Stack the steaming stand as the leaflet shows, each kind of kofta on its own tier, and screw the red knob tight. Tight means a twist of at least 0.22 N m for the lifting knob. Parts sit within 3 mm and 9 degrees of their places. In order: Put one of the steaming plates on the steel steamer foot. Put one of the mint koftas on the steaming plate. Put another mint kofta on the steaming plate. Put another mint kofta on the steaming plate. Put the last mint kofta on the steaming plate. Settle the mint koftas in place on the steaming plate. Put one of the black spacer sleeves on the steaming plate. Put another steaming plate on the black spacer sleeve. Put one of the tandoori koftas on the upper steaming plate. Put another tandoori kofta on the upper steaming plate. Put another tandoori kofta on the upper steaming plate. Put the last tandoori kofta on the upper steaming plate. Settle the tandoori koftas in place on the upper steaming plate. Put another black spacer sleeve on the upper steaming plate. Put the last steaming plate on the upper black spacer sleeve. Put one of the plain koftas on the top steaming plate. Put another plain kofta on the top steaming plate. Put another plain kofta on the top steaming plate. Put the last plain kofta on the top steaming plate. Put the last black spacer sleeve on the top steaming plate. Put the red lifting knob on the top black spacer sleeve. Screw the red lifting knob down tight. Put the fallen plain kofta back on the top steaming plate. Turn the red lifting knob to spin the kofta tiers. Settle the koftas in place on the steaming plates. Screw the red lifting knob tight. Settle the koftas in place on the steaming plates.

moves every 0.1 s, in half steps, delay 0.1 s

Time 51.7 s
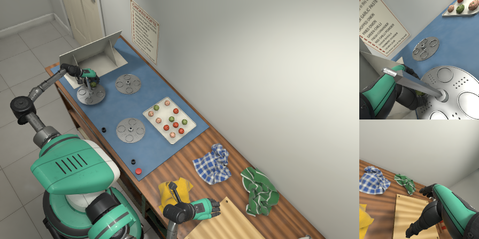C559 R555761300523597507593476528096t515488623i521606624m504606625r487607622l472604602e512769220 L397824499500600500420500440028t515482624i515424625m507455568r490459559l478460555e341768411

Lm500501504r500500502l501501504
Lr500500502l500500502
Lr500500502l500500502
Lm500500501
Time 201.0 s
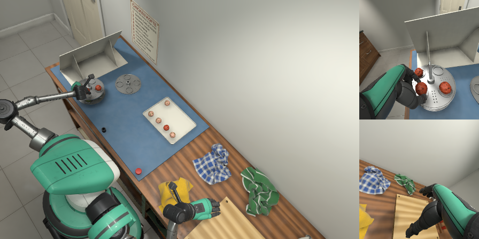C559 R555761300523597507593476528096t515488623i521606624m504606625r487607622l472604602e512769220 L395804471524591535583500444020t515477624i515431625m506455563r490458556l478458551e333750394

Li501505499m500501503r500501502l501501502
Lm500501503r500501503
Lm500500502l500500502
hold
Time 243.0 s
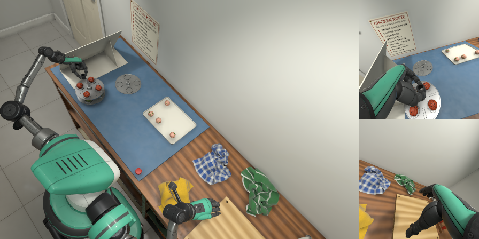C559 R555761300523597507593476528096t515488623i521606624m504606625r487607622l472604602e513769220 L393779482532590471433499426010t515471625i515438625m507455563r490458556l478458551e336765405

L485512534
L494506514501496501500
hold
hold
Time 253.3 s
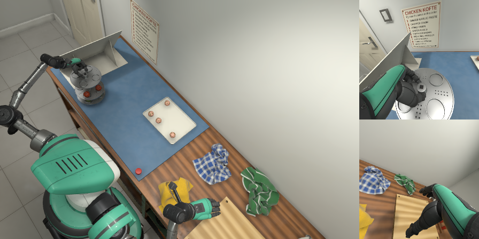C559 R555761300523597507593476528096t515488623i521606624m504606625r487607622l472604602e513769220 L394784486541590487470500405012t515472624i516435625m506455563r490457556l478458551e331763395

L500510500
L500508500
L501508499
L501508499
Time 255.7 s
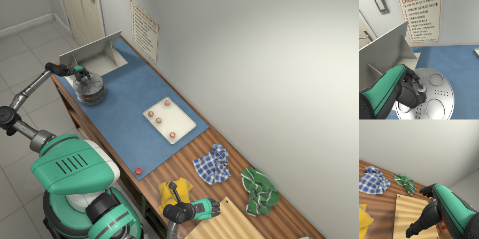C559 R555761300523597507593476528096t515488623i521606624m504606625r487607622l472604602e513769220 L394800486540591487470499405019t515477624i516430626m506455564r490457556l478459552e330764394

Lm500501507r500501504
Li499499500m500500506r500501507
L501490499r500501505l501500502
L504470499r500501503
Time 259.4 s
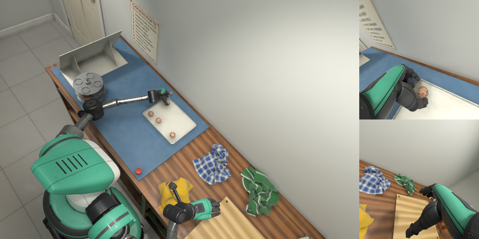C559 R555761300523597507593476528096t515488623i521606624m504606625r487607622l472604602e513769220 L518824478542591501503500400033t515487624i515420626m506457574r490460566l478461560e416789430

L500534500i500505500
L499520499t500496500i500506500
L500508500t500496500i500506500
Li500506500
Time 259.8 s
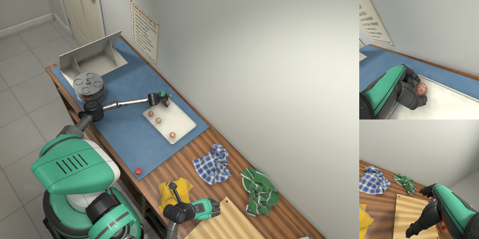C559 R555761300523597507593476528096t515488623i521606624m504606625r487607622l472604602e513769220 L518830478542591501503500400024t515481624i515426626m506457574r490460566l478461560e416792429

Lt500496500i500506500
Lt500501500i500502500
Lt501496500i501505499r500500499l500500499
Lt501491498i501509497m500500497r500500497l500500497
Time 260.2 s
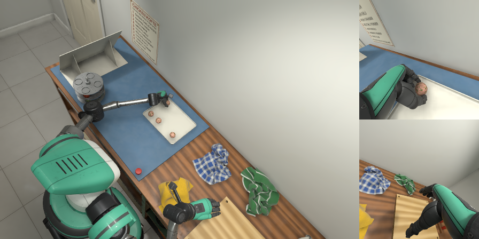C559 R555761300523597507593476528096t515488623i521606624m504606625r487607622l472604602e513769220 L518830478542591501503500400022t515480624i515430626m506457574r490460566l478461560e416792429

Lt501487498i501511497l501500497
Lm500500497r500500497
Li501511498m500500497r500500497l501499498
Lm500500497l501499498
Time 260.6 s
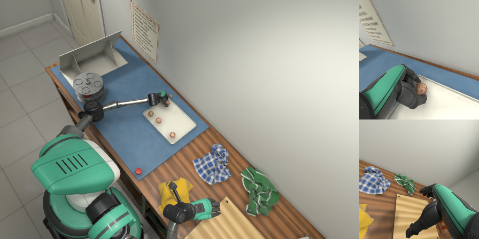C559 R555761300523597507593476528096t515488623i521606624m504606625r487607622l472604602e513769220 L518830478542591501503500400019t515478624i515431625m506457571r490460563l479461557e417792429

L494488500m500500497r500500497l500500498
L489470500500498500500m500500497r500500497l500500498
L466448499500496500500t500490498i501510498m500500497l500500498
L434436497500492500500t501494499i501506499m500500497r500499498l500499498e439478520
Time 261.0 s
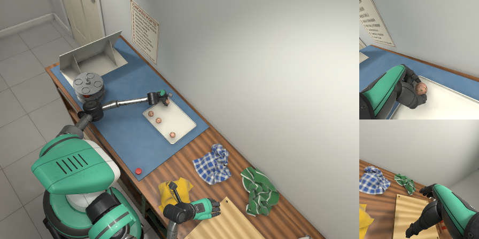C559 R556762301523597507593476528096t515488623i521606624m504606625r487607622l472604602e513769220 L517826478542591502504500400019t515478624i515431625m506457567r490460559l479460554e416792430

L398436495500490500500m500499498e408476522
L376448495500486500500t501493499r499498499e388480516
L364460494499484499500t501492498i501508498e380482507
L360466493497482500500t500490498i501509498r499499499l500499499
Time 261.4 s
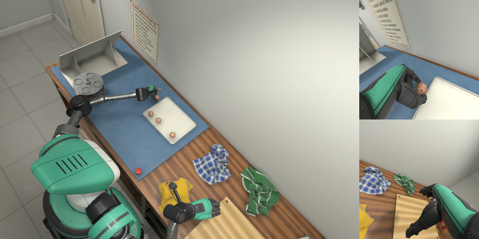C559 R555761300523597507593476528096t515488623i521606624m504606625r487607622l472604602e512769220 L497815478542591506512501401020t515478624i515431626m506456564r490458558l479459552e399787433

L362462491499480501500t500489498i501511498m500499499r500499499
L364454491499478501500t500488497i501511497r500499498
L366448490499476501500t501488498
L367444486497474503500m500500499
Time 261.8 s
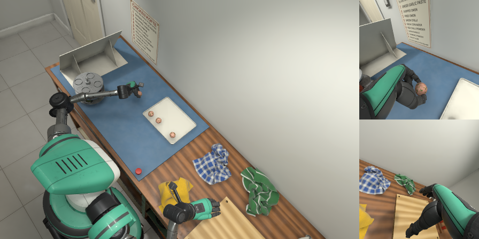C559 R556762300523597507593476528096t515488623i521606624m504606625r487607622l472604602e512769220 L469806476542590512526500403020t514478624i515432625m506455563r490457556l478458551e376783432

L366446484497472503500
L366454484499474501500
L363462484499476501500
L362470486499478501500
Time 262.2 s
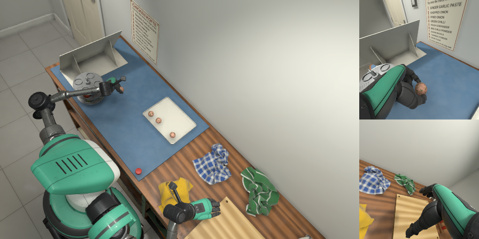C559 R556762300523597507593476528096t515488623i521606624m504606625r487607622l472604602e512769220 L443796474538590519543500410020t514478624i515432625m506455563r490457556l478458551e357774424

L359478486499478501500e403450405
L359484489499478501500e414458396
L364490491497478500500e427470395
L373494494499478501500e444476401
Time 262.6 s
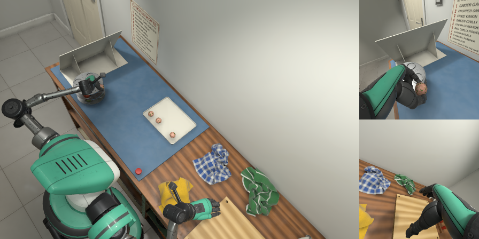C559 R555762300523597507593476528096t515488623i521606624m504606625r487607622l472604602e512769220 L415792472535590524557500418020t514478624i515432625m506455563r490457556l478458551e337763405

L395496498499482501500t502492499i501507499
L425500500499486501500t502491498i501508498
L456500500500490500500t502489498i501510498
L482500501t501493499i501507499
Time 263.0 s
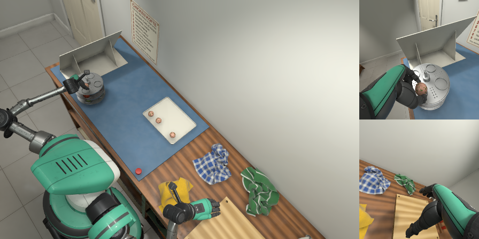C559 R555761300523597507593476528096t515488623i521606624m504606625r487607622l472604602e513769220 L395791471532591527566500424020t515478624i515431625m506455563r490457556l478458551e328760389

Lt501495499i501505499m500501502r500500501l500501501
Lm500501503r500501502
L500500500t500495499l501501502
Lm500500502r500501502
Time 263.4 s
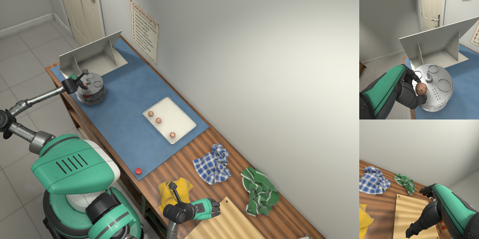C559 R555761300523597507593476528096t515488623i521606624m504606625r487607622l472604602e513769220 L394791471531591528567500426020t515479624i515431625m506456565r490458557l478459552e328760387

hold
hold
L501514501t500496499i500504499m500500501r500500501l500500501
L501530501
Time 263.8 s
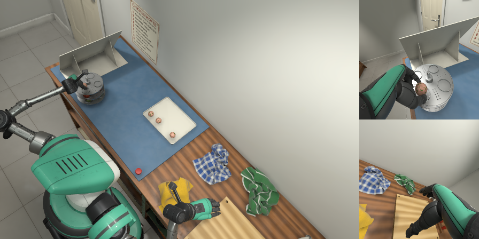C559 R555761300523597507593476528096t515488623i521606624m504606625r487607622l472604602e513769220 L394791471531591528567500426020t515479624i515431625m506456566r490459559l479459553e328759387

L501536501m500500502r500500501
L500530500
L500520500
hold
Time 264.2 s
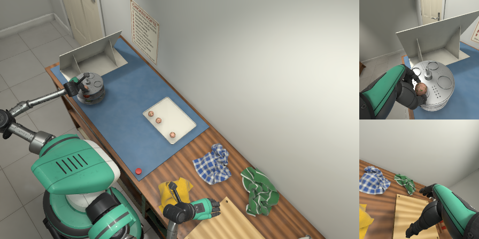C559 R555761300523597507593476528096t515488623i521606624m504606625r487607622l472604602e513769220 L394798471531591528567500425020t515479624i515431625m506456568r490458560l478459554e328759387

L500502500i501504500r500500501l501500501
Lt501496500i501503500m500500501
Lt501497500
Ll500501501
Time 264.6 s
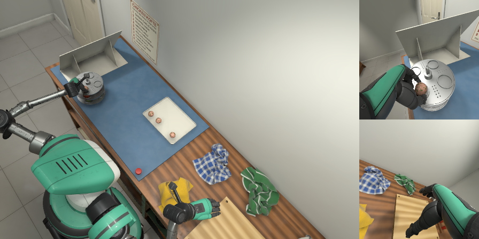C559 R555761300523597507593476528096t515488623i521606624m504606625r487607622l472604602e513769220 L394798471531591528567500426020t515479624i515430626m506456568r490458561l479460555e328759387

Lm500500501r500501501
hold
L500498500
L500496500
L500494500
hold
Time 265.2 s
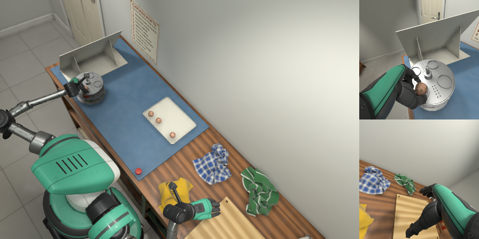C559 R555761300523597507593476528096t515488623i521606624m504606625r487607622l472604602e513769220 L394798471531591528567500425021t515479624i515430626m506456569r490459562l478461556e328759387

L503498500
hold
hold
Lm500500501
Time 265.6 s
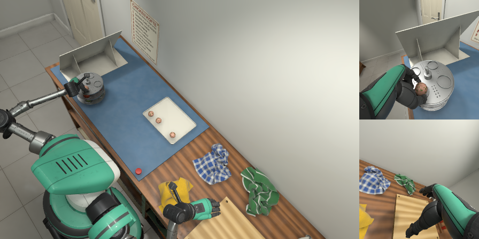C559 R555761300523597507593476528096t515488623i521606624m504606625r487607622l472604602e513769220 L395798471531591528567500425021t515479624i515430626m506456569r490459562l478461556e328759387

L499500499
hold
L500500500
hold
L500500500
hold
Lt500498500i500502500
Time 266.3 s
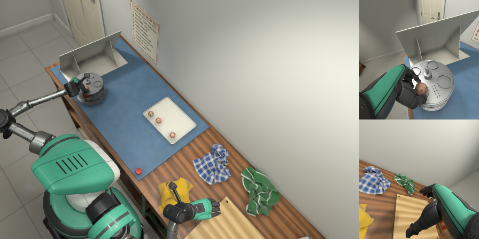C559 R555761300523597507593476528096t515488623i521606624m504606625r487607622l472604602e513769220 L395798471531591528567500426020t515479624i515430626m507456570r490459562l478461556e328759387

Lt500499500i500501500
Lt500501500i500499500
Li500499500
Lt500502500i500498500
Lt500503500i500497500
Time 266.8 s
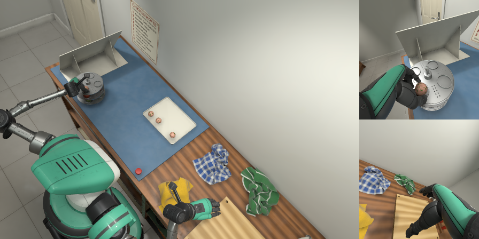C559 R555761300523597507593476528096t515488623i521606624m504606625r487607622l472604602e513769220 L395798471531591528567500426022t515480624i515429626m506456570r490459562l478461556e328759387

Lt500505500i500494500r500500501l500500501
Lt500503500m500500502r500500502l500500502
Lt500501500m500500503
Lm500500503r500500502l500500502
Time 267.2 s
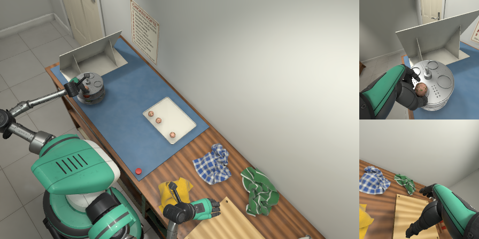C559 R555761300523597507593476528096t515488623i521606624m504606625r487607622l472604602e513769220 L395798471531591528567500426029t515484624i515423626m506456571r490459563l478461557e328759387

Lm500500502r500500502
Lr500500502l501500501
Ll501500501
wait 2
L504480499
L510460496500502500500
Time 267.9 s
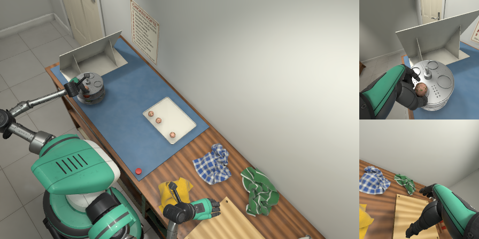C559 R555761300523597507593476528096t515488623i521606624m504606625r487607622l472604602e513769220 L395798471531591528567500426029t515483624i515423626m506456574r490459566l479461559e328759387

L527456491499508501500
L551468484499514501500
L582494479499522501500
L607518478497526503500t500502500i500498500
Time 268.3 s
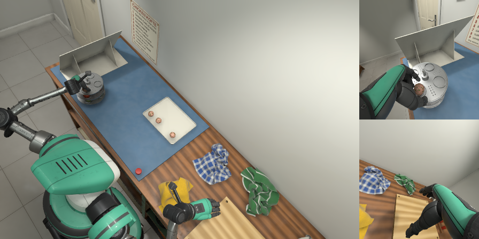C559 R555761300523597507593476528096t515488623i521606624m504606625r487607622l472604602e513769220 L400791470532591526563500423029t515483624i515423626m506456574r490459566l479461559e329759391

L622532486497528506500t500503500i500497500
L629536493496530507500t500503500
L633536497496530507500
L634536496497528508500
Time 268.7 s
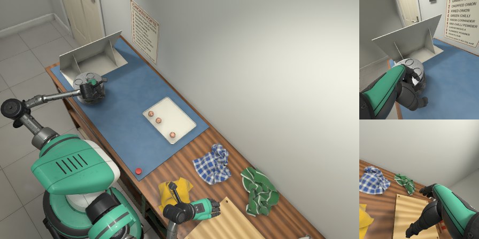C559 R555761300523597507593476528096t515488623i521606624m504606625r487607622l472604602e513769220 L423796466533593518547500412032t515486624i515420626m506456574r490459566l479461559e339763407

L635534490498526510500
L632538482497526511500e613562575
L631540474497526511500e618550559
L628542469498524510500e616546543
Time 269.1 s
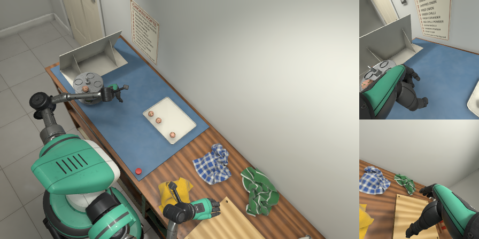C559 R555761301523597507593476528096t515488623i521606624m504606625r487607622l472604602e513769220 L450804464529595509530500405033t515486624i515420626m506456574r490459566l479461559e360776426

L628546466498524510500e617546532
L625546466498522507500e613538519
L618544470500520506500
L604538475501518504500
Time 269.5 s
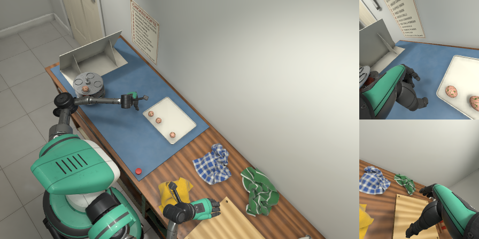C559 R555762300523597507593476528096t515488623i521606624m504606625r487607622l472604602e512769220 L475813457523597502513499401033t515486624i515420626m506456574r490459566l479461559e384785433

L578528483501514501500
L551518490500508500500
L524508496500504500500
hold
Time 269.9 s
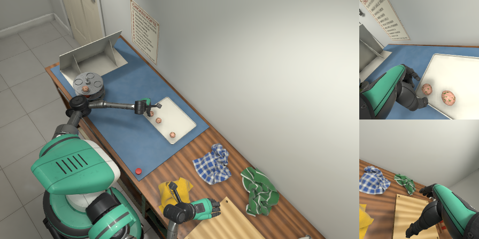C559 R556762300523597507593476528096t515488623i521606624m504606625r487607622l472604602e512769220 L492819453520598500504499400033t515486624i515420626m506456574r490459566l479461559e399789433

hold
hold
L500500500
hold
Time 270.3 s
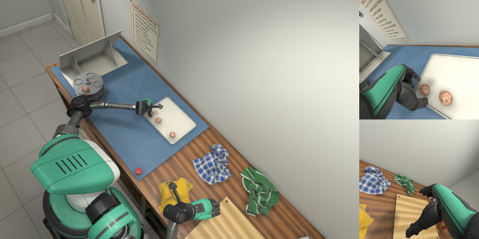C559 R555761300523597507593476528096t515488623i521606624m504606625r487607622l472604602e512769220 L493820453520598500503500400033t515486624i515420626m506456574r490459566l479461559e400789433

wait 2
L500504508500500497500
L501512516
L501528513
L501540504t500496500i500503500
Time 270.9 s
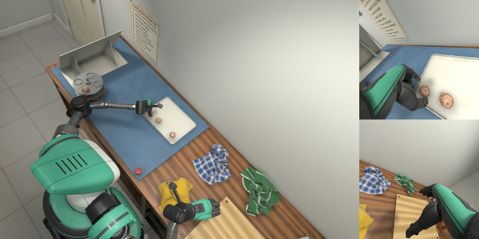C559 R555761300523597507593476528096t515488623i521606624m504606625r487607622l472604602e512769220 L494822455521598500503500400033t515486624i515420626m506456574r490459566l479461559e400789433

L501540501t500494500i500505500
L500530500i500505500
L500518500t500495500i500506500
L500510500t500496500i500507500
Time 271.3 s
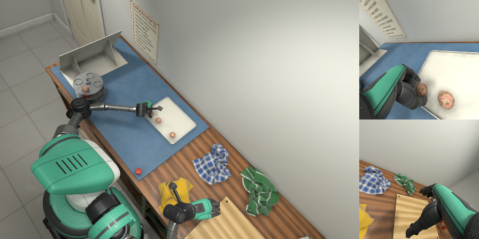C559 R555761300523597507593476528096t515488623i521606624m504606625r487607622l472604602e512769220 L494829455521598500503500400026t515481624i515425626m506456574r490459566l479461559e399792432

L500502500t500496500i500507500
Lt500496500i500507500
Lt500498500i500504499
Lt501494499i501508498m500500499r500500499l500500499
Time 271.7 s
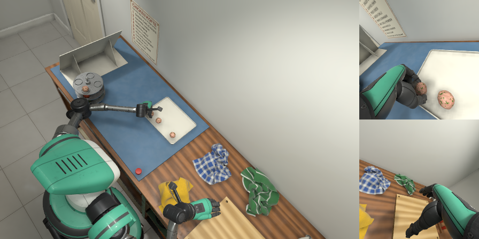C559 R555761300523597507593476528096t515488623i521606624m504606625r487607622l472604602e512769220 L494830455521598500503500400020t515479625i515430626m507456574r490459566l479461559e399793432

Lt501489498i501511497m500500497r500500497l500500497
Lt501488497i501512497
Lt501486497i501513497m500500497r500500497
Lt501487497m500500497r500500497l501499498
